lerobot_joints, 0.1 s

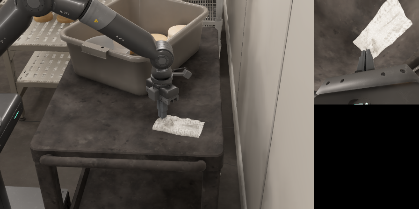R joints 1 40 7 87 -6 53 -37, 690 40 866, 0 0 -100, 70 -71 0, 2. Camera 795 -1216 1781, -8 82 -57, 100 8 -2
{"j1.pos": 1.1, "j2.pos": 39.8, "j3.pos": 7.0, "j4.pos": 87.3, "j5.pos": -5.8, "j6.pos": 53.3, "j7.pos": -36.7, "grip.pos": 1}

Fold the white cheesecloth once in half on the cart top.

{"j1.pos": -1.0, "j2.pos": 40.6, "j3.pos": 5.7, "j4.pos": 85.2, "j5.pos": -4.8, "j6.pos": 54.6, "j7.pos": -31.1, "grip.pos": 0}
